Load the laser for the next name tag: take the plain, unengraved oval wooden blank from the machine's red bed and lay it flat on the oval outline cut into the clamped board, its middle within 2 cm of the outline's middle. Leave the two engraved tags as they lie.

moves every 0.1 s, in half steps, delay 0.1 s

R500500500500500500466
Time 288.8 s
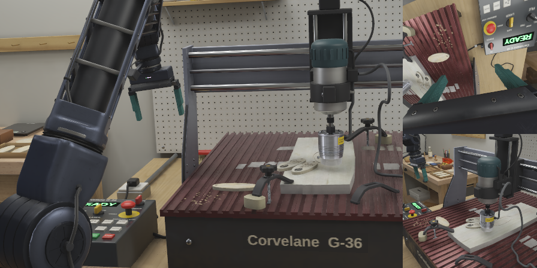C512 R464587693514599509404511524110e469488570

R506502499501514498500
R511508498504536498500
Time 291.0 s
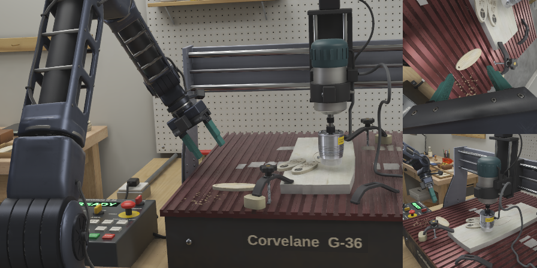C512 R498612687553584490566452442076e437494591

R549546492568608469500
R550548491568602469500
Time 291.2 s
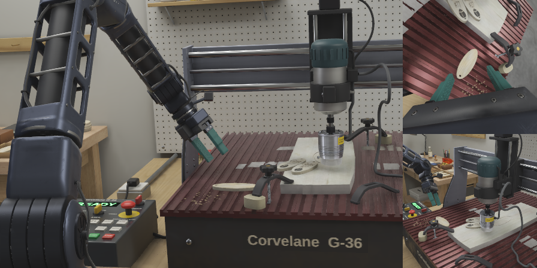C512 R503616686557582489539462416076e432497595

R544546492560588473500
R539544493550570476500
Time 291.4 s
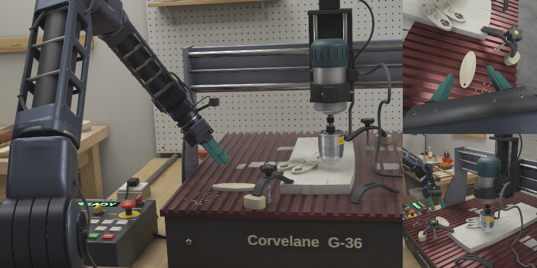C512 R507620685560579487509477403076e428500600

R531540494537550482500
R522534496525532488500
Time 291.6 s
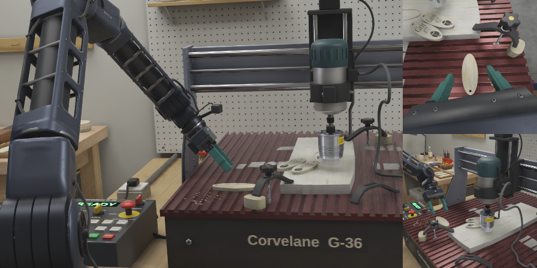C512 R511625685563576485485493401076e423506606

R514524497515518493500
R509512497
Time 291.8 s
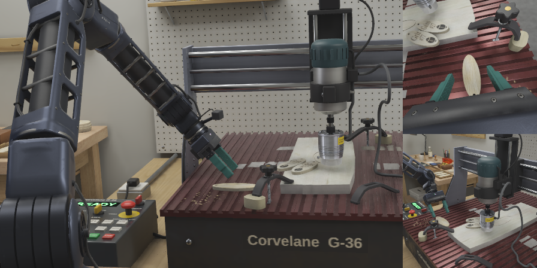C512 R512627684564576485479498402076e422507607

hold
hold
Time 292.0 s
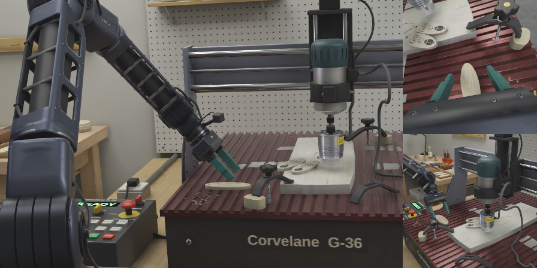C512 R513628684564575485477500403076e422508608

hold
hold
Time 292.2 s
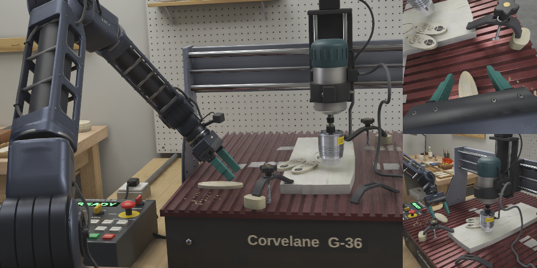C512 R513628684564575485477500403076e422508608

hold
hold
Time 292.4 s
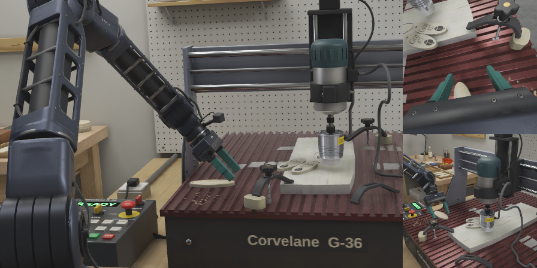C512 R513628684564575485477500403076e422508608

R487504508
R474510516500498500500
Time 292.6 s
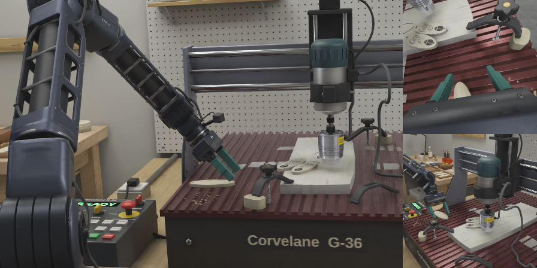C512 R513628684564575485477500403076e422508608

R460518526
R456522528500496500500
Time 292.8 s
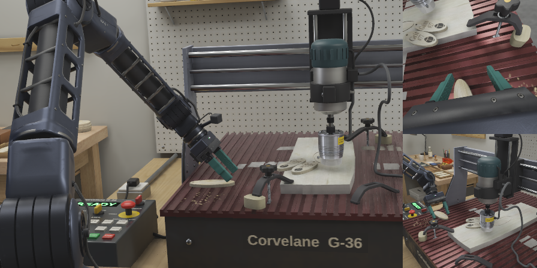C512 R510629686564575485478500403076e421509609

R460524526
R470522518
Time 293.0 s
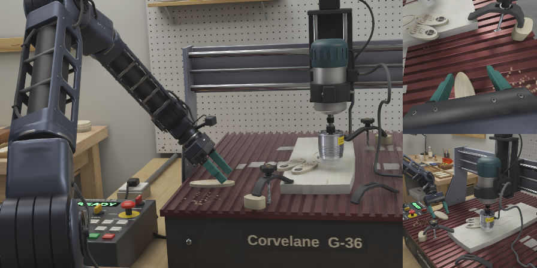C512 R506631688564575486479500402076e419510610

R482518512
R489514505
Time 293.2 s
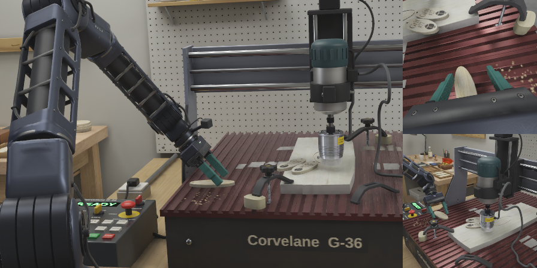C512 R504633690564575486479500402076e418512611

R496510502
hold
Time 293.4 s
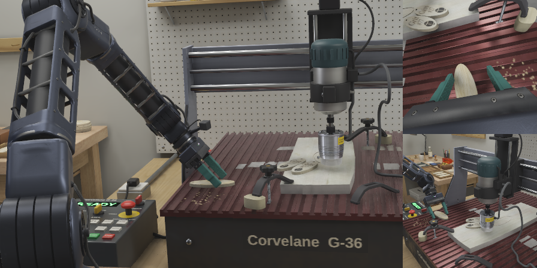C512 R503634690564575486479500402076e417512612

hold
hold
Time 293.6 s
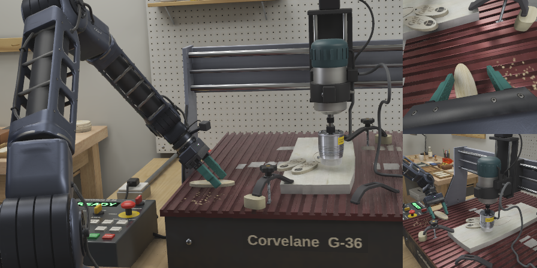C512 R503634690564575487479501402076e417513612

R489502509499496502500
R479502520499492502500
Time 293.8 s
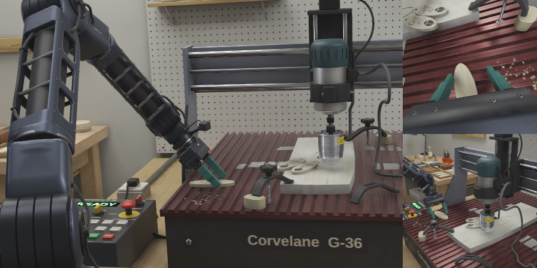C512 R503634690565575487479501402076e417513612

R473502525499490502500
R476502525500492500500
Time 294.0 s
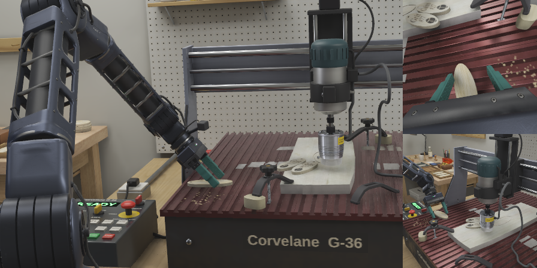C512 R501634692565575488482500402076e416513612

R480502518500494500500
R485502514
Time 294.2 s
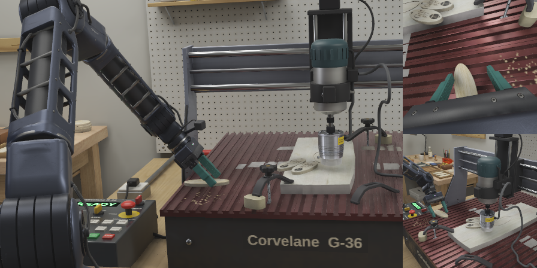C512 R499634694565575490484501401076e415513612

hold
R497502505497498501500
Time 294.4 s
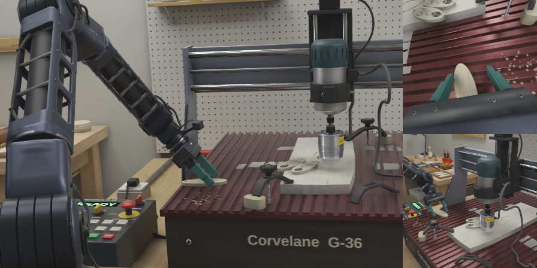C512 R498634695565575490484501401076e415513612

hold
hold
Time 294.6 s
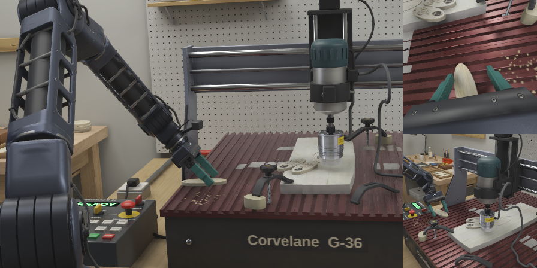C512 R498634695565575490485500401076e415513612

hold
R489502509500496500500
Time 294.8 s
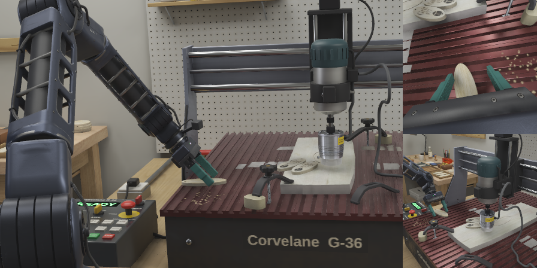C512 R498634695565575490485500401076e415513612

R479502517500494500500
R473502522500492500500
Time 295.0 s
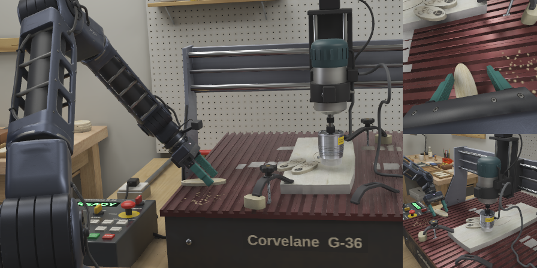C512 R497634696565575491486500401076e415513612

R475502519499492502500
R480502515
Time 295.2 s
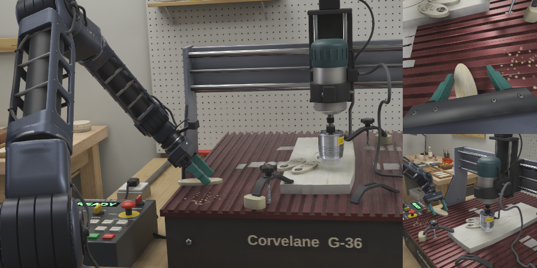C512 R495634698566575492488500401076e414514612

R485502511500496500500
hold
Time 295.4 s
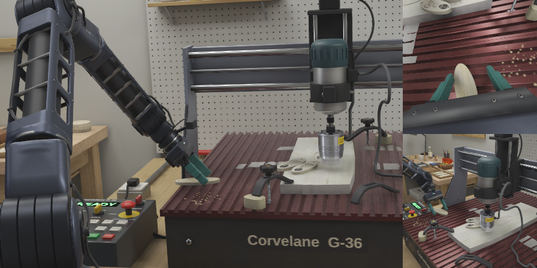C512 R493634699565575493489500401076e413514612

R495502504500498500500
hold
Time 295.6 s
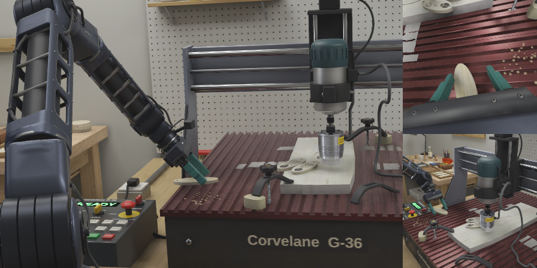C512 R492634700566575494490501400076e413514612

hold
hold
R497502505499490502500
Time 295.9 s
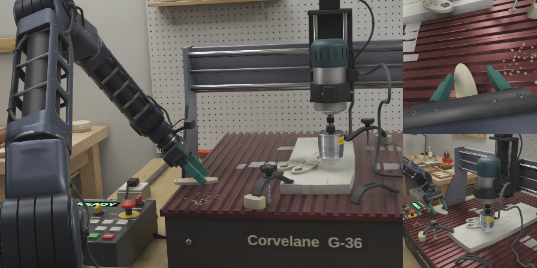C512 R492634700566575494490501400076e413514612

R495502511498478503500
R491502516499464504500
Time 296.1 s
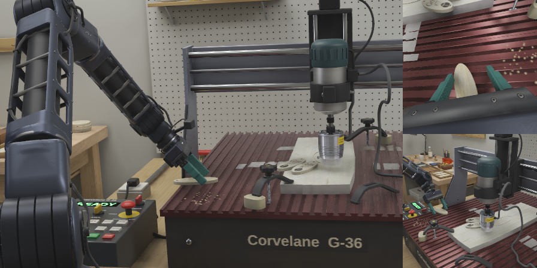C512 R492634700566575495491501400076e413514612

R488504521499452504500
R484502523501446503500
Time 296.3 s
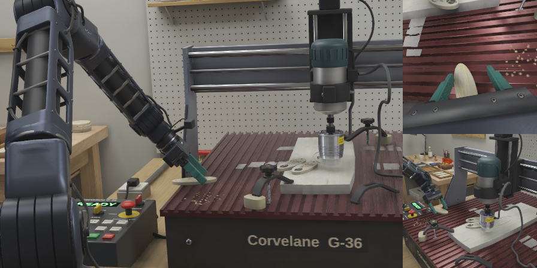C512 R492634701565576500500500400076e413512611

R484502523500448500500
R486502520499456497500
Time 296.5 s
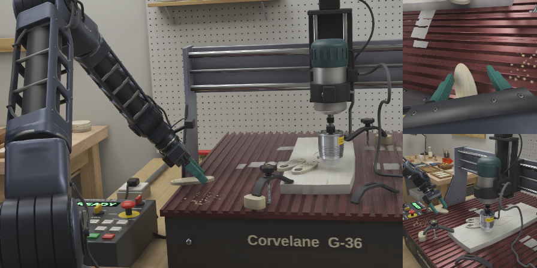C512 R491634703564576510515501401076e414510609

R490502515499466497500
R493502510499476497500
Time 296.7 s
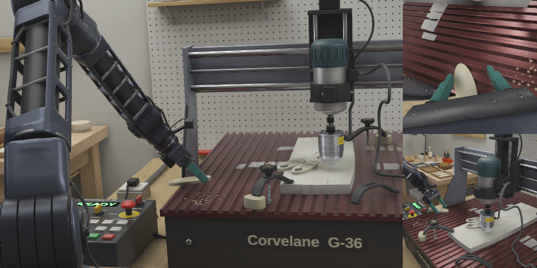C512 R489634705562576519528501404076e413508607

R495502507498484499500
hold
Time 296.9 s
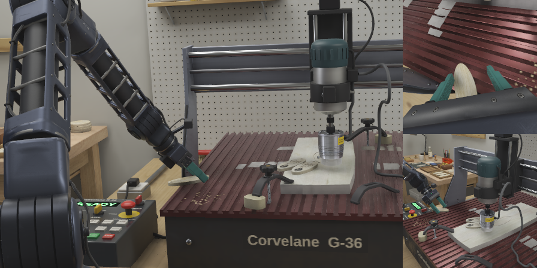C512 R489634706561575524536500407076e412507607

hold
R500502500500498500500
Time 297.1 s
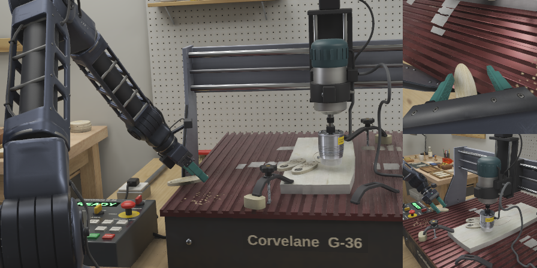C512 R488634706561575526539500408076e412507606

hold
hold
